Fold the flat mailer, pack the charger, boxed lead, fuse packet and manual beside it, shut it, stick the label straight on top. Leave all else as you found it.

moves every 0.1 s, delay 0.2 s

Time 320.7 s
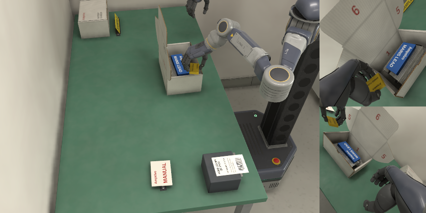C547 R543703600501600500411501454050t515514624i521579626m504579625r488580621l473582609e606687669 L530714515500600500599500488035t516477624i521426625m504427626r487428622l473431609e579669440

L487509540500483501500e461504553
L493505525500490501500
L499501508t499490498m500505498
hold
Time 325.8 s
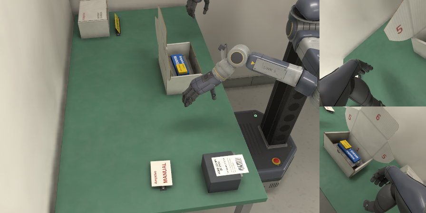C547 R543703600501600500411501454050t515514624i521579626m504579625r488580621l473582609e605688669 L531714457500600500599500510096t515509624i521399626m504397626r487396622l472398603e627669422

L473507458500501500500e487504501
L473507458e483505502
L473507458499501501500e482503502
L473507458
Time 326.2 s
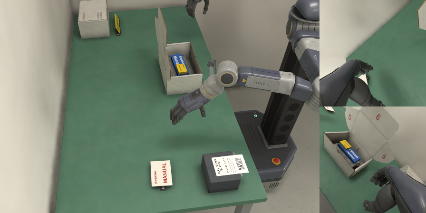C547 R543703600501600500411501454050t515514624i521579626m504579625r488580621l473582609e606688669 L519718438501600501600499509096t515509624i521399626m504397626r487396622l472398603e621671422

L474507457
L474507457500501501500
L473507458
L474507459499501500500
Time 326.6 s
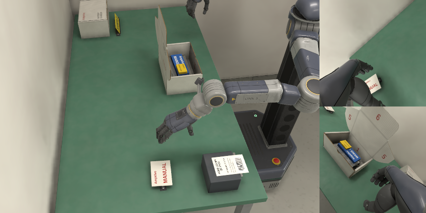C547 R543703600501600500411501454050t515514624i521579626m504579625r488580621l473582609e606688669 L506721419500600501600500508096t515509624i521399626m504397626r487396622l472398603e610673424

L476506462
L485504475
hold
L501498499
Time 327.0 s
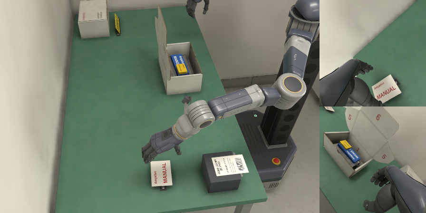C547 R543703600501600500411501454050t515514624i521579626m504579625r488580621l473582609e606688669 L496725403501600501600499506096t515509624i521399626m504397626r487396622l472398603e595673430

hold
L501500501
L500517501e497506503
L499538500e493515507
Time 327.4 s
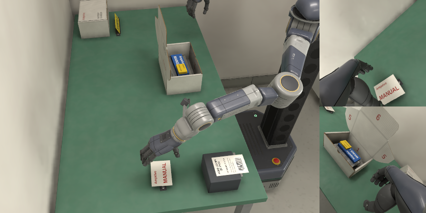C547 R544703600501600500411501454050t515514624i521579626m504579625r488580621l473582609e606688669 L496724403500600500600500507096t515509624i521399626m504397626r487396622l472398603e595673430

L499546500e490519510
L499544500
L500534500
L501524501
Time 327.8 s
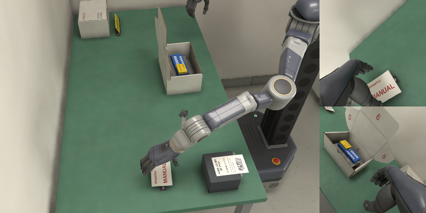C547 R543703600501600500411501454050t515514624i521579626m504579625r488580621l473582609e606688669 L495743403500600500600500507096t515509624i521399626m504397626r487396622l472398603e591681434

L502512501
hold
hold
hold
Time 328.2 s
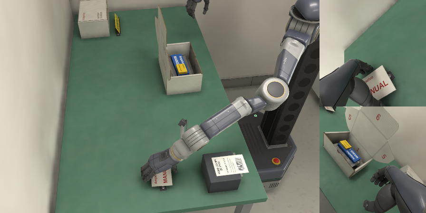C547 R543703600501600500411501454050t515514624i521579626m504579625r488580621l473582609e606688669 L496750403500600500600500507096t515509624i521399626m504397626r487396622l472398603e590684436

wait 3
L501498501
hold
L501498500
hold
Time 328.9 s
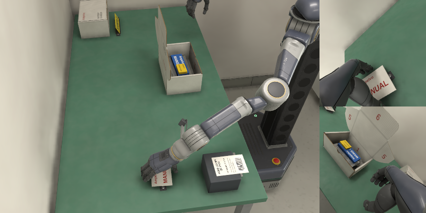C547 R543703600501600500411501454050t515514624i521579626m504579625r488580621l473582609e606688669 L496749403500600500600500507096t515509624i521399626m504397626r487396622l472398603e590684436

hold
Lt500493501i500502500m500504500r500504500l500504502
L501499501i500502500
Lm500504500r500504500
Lt500496500m500505500r500504500
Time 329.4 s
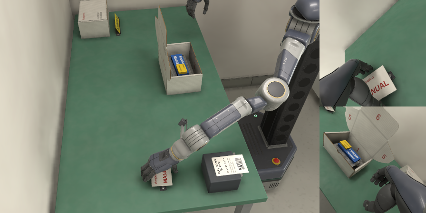C547 R543703600501600500411501454050t515514624i521579626m504579625r488580621l473582609e606688669 L495749403500600500600500507091t515506624i521401626m504399625r487398622l472400604e590684436

Lt500497500r500504500
Lt500497500m500505500r500504500
Lt500496500i501491498m500505500r500504500
Lm500505500r500504500
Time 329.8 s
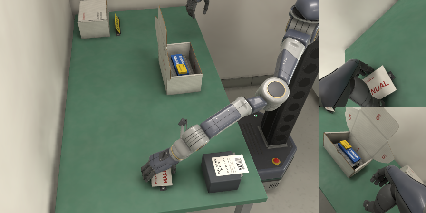C547 R543703600501600500411501454050t515514624i521579626m504579625r488580621l473582609e606688669 L495749403500600500600500507081t515500625i520405627m504404625r487403622l472402605e590684436

Lt500497500m500505500r500504500
Lt500497500i500496499m500505500r500504500l500497499
Lt500497500m500505500r500504500
Lt499499500i500499500m500500499r500499500
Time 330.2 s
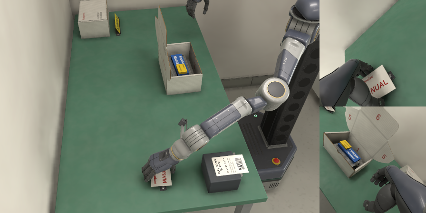C547 R543703600501600500411501454050t515514624i521579626m504579625r488580621l473582609e606688669 L495749403500600500600500507078t516497625i521398626m504410625r487408622l472402605e590684436

Lt500494500i500503501m500501500l500501500
Lt500490501i500505502
Lt500491500m500503500l500501501
Li500503501m500506500r500501500l499502501
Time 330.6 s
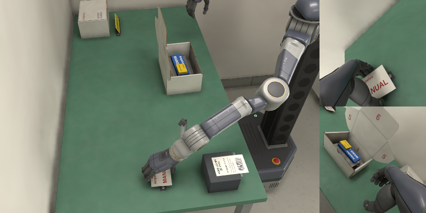C547 R543703600501600500411501454050t515514624i521579626m504579625r488580621l473582609e606688669 L495749403500600500600500507077t515496625i521399626m504409625r487408622l473402605e590684436

L501494501
L501483501m501508500r500502500l500499500
L502471501t499493500i500501500m501507499r500502500
L504461504l500499500
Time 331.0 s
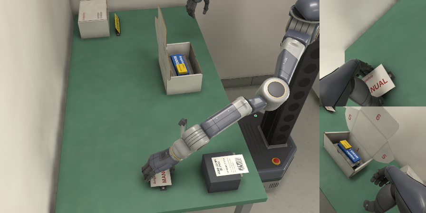C547 R543703600501600500411501454050t515514624i521579626m504579625r488580621l473582609e606688669 L495748403500600500600500507073t516493625i521402627m504409626r487408622l472404607e591683435

L508459511i500501500l500501501e518483485
L516469523e528486483
L523480534
L527485540501499500500t499492500m500507500l500501500
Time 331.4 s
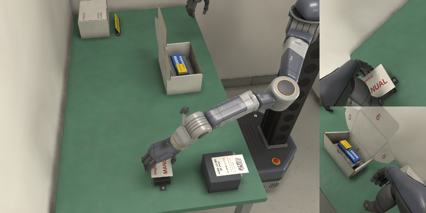C547 R543703600501600500411501454050t515514624i521579626m504579625r488580621l473582609e606688669 L498732406500600499600500507072t516494625i521403627m504409625r487409622l472404606e600676428

L528486542l499501501
L528487543e527494493
L528487543l499501501e525492494
L528487542500499500500e520493496
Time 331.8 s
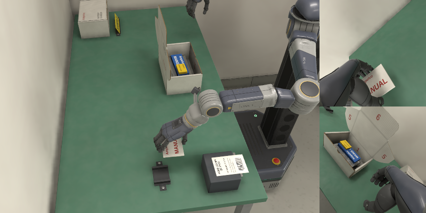C547 R544703600501600500411501454050t515514624i521579626m504579625r488580621l473582609e606688669 L509725423500600500600500508072t516494625i521404627m504410625r487409622l473408608e615674424

L528487542e518493497
L527487543e515494498
L527487542e510494499
L527486542501499499500e509493498
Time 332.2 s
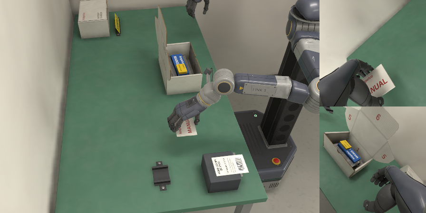C547 R543703600501600500411501454050t515514624i521579626m504579625r488580621l473582609e606688669 L521720442499600499600501509072t516494625i521404627m504410625r487409622l472410609e624671422

L527487542e504495499
L524489542e497497500
L518492543500499500500e488495499
L511495545
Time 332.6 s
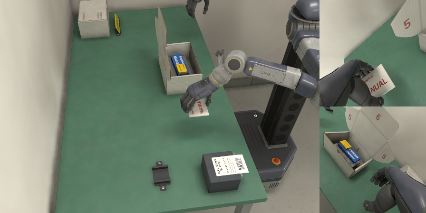C547 R543703600501600500411501454050t515514624i521579626m504579625r488580621l473582609e606688669 L533714460500600500599500510072t516494625i521404627m504410625r487409622l472411609e627669422

L505497547
L498500548
L493503549501499500500e445499513
L491504550
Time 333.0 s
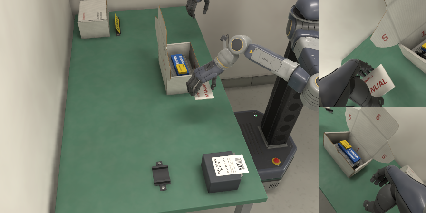C547 R543703600501600500411501454050t515514624i521579626m504579625r488580621l473582609e605688669 L537713480500600500599501511072t516494625i521404627m504410625r487409622l472410609e611669424

L490504549500499500500
L490504549
L490504550e448501536
L491504550500499500500e452499539
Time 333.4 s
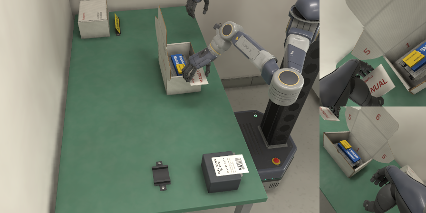C547 R543703600501600500411501454050t515514624i521579626m504579625r488580621l473582609e605688669 L532715502500600500599500513072t516494625i521404627m504410625r487409622l472410609e586670434

L490504549e457502544
L490504549e463503545
L491504549e468501547
L491504549501499501500e473501548
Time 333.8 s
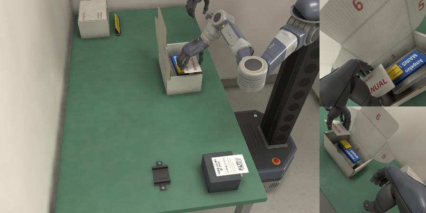C547 R543703600501600500411501454050t515514624i521579626m504579625r488580621l473582609e606688669 L527717525500600500599500514072t516494625i521404627m504410625r487409622l472410609e566670453

L490504549
L490504549500499500500
L492503541
L497501521e494497522
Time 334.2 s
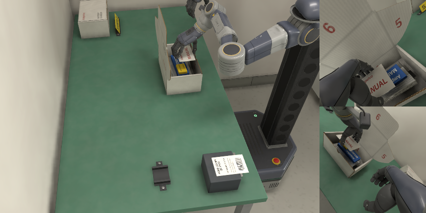C547 R543703600501600500411501454050t515514624i521579626m504579625r488580621l473582609e606688669 L522719547500600500599500515072t516494625i521404627m504410625r487409622l472410609e556671475

Le499498503
hold
hold
hold
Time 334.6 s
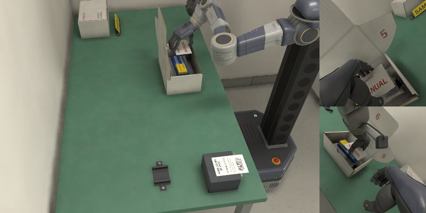C547 R543703600501600500411501454050t515514624i521579626m504579625r488580621l473582609e606688669 L521719555500600500599500516072t516494625i521404627m504410625r487409622l472410609e555671481

hold
L501500499
L501500498
hold
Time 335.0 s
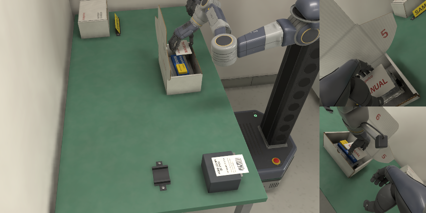C547 R543703600501600499411501454050t515514624i521579626m504579625r488580621l473582609e606688669 L521720555500600500599500515072t516494625i521404627m504410625r487409622l472410609e555671481

hold
hold
L491512498
L483525497
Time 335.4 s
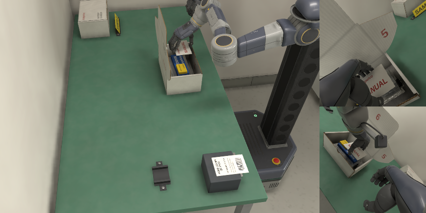C547 R543703600501600500411501454050t515514624i521579626m504579625r488580621l473582609e606688669 L521720555500600500599500515072t516494625i521404627m504410625r487409622l472410609e555671480

L488528498e502511500
L497524499e502509500
L501517499e502508500
L502511499
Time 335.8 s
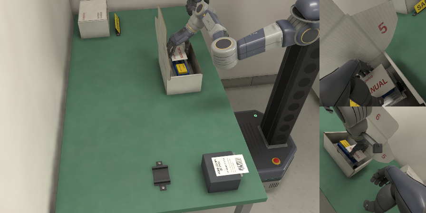C547 R543703600501600500411501454050t515514624i521579626m504579625r488580621l473582609e606688669 L516730554500600500599500515072t516494625i521404627m504410625r487409622l472410609e556676481

L502506499
hold
hold
hold
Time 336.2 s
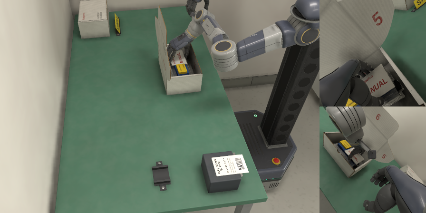C547 R543703600501600500411501454050t515514624i521579626m504579625r488580621l473582609e606688669 L516734554500600500599500515072t516494625i521404627m504410625r487409622l472410609e556678481

hold
hold
L501498499
hold
hold
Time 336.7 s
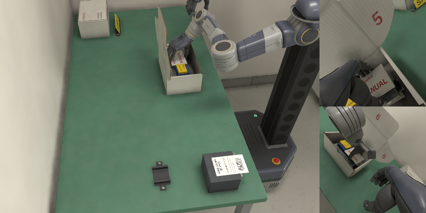C547 R543703600501600499411501454050t515514624i521579626m504579625r488580621l473582609e606688669 L516734554500600500599500515072t516494625i521404627m504410625r487409622l472410609e556678481

hold
R493500502499493504500t500492500i500508499m500509500r499508500l500508500 Lt499496500m500503500l500499500
R484502504498487508500t500483500i500517499m500517500r499516500l500513498 Lt499500500m500501500r500501500l500499500
R481503506498485510500t500476499i500522499m500524500r500523500l500517495 Lt500502500i500498500m500499500r500498500
R482503506498484510500t500480498i500517499m500520500r500517500l500515493 Lt500503500i500497499m500497500r500497500l500498499
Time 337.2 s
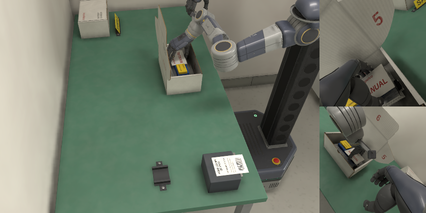C547 R541703601497600498415497448057t515511624i521583625m504583625r488584621l472587610e608691668 L516734554500600500599500515073t516494625i521404627m504409626r487409622l472410609e556677480

R482503506498484510500i500509500l500509496 Lt500503500i500496499m500496500r500495500l500496499
R482502505499484510500i500505499r500505500l500505497 Lt500511500i500496499m500490500r500490500l499489495
R482502506499485510500m500501500 Lt500515499i500495499m500487500r500490500l500490496
R481503506498485510500e497508495 L501498499i500496499r500492500l499489495
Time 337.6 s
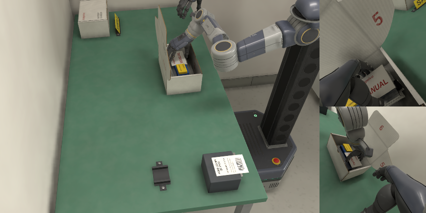C547 R531705603483598493431483429096t515488623i521604625m504606625r487604621l472603603e611698664 L516734554500600500599500515080t515498625i521400626m504406626r487405622l473408608e556677480

R481503506498484510500 L501490499i500497499r500494500l500494497
R482503506498484511500 L502480500
R482503506498484511500 L505469500e497486499
R481502506499484510500 L510461499t500501500e496479499
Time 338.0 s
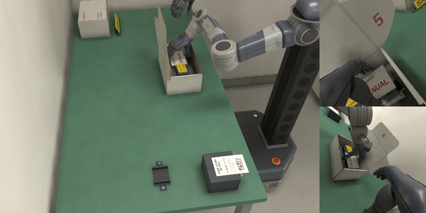C547 R522706606472595484453472416096t515488623i521606624m504607625r487607622l472604602e609702662 L516731554500600500599500515096t515511623i521395625m504394626r487394622l472397603e556676480

R481503506499485510500 L515462490500501501500
R481503506498485510500 L518469479
R481502505498484510500 L516475466500501501500
R481502505499484510500 L513479456500502502500e515491458
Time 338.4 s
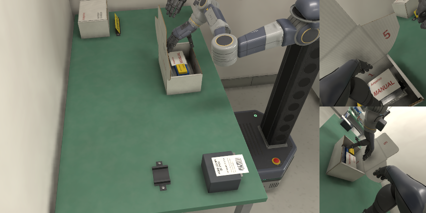C547 R513707609462589473479464409096t515488623i521606624m504607625r487607622l472604602e601703660 L521716552499600500599501515096t515513623i521395624m504394626r487393622l472396602e556669475

R481503506499485510500 L512481452500502502500e520490455
R481503506498485510500 L511481453500502503500e525493454
R480503507498485510500 L512481453e529495456
R480504507499485510500 L512481453499502502500e534495456
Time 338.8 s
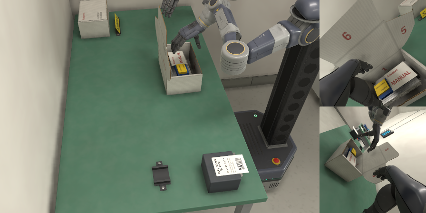C547 R504709611458582461507460409096t515488623i521606624m504607625r487607622l472604602e590700658 L526706533496600500599504512096t515512623i521395624m504394626r487393622l472396602e564665455

R480503507499485510500 L511482453499502502500e538496459
R482503506499486509500 L511481453500502502500e543499462
R489501503499491506500 L512481453500502502500e548502464
L512481452500501503500e552502469
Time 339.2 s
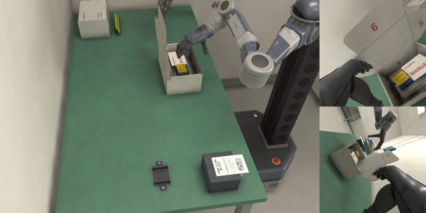C547 R494710614457574448534460415096t515488623i521606624m504607625r487607622l472604602e576694655 L530698512492600500599508509096t515512623i521395624m504394626r487393622l472396602e582664437

L512481453500501503500e554503474
R502500500 L511482454500502502500e554505480
L509482456499502502500
L506483460499502503500
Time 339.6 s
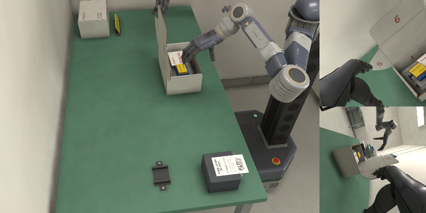C547 R492710614457572445540461417096t515488623i521606624m504607625r487607622l472604602e574693654 L535690491488599500599512507096t515512623i521395624m504394626r487393622l472396602e606665425

L498486471500501503500
L490489484500501502500
L480493500499502502500
L471496513499502503500
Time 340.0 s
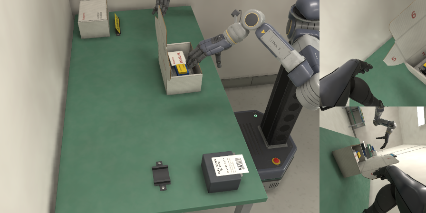C547 R492710614457572446540461417096t515488623i521606624m504607625r487607622l472604602e574693654 L535683476484599500599516504096t515512623i521395624m504394626r487393622l472396602e617668422

L465498523500502503500e460490509
L462499529500502503500e456489512
L461499531500501503500e454490517
L461499531500501503500
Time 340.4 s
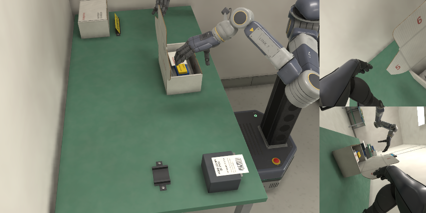C547 R492710614457572446540461417096t515488623i521606624m504607625r487607622l472604602e574693654 L521682483481598500598519501096t515512623i521395624m504394626r487393622l472396602e601664426

L461499531500502503500
L464500528500502503500
L479500517
L494499505
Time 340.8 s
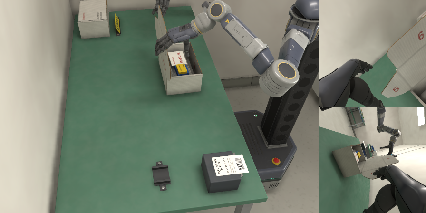C547 R492710614457572446540461417096t515488623i521606624m504607625r487607622l472604602e574693654 L503681497477597501597523498096t515512623i521395624m504394626r487393622l472396602e583662435

hold
hold
L502500499
hold
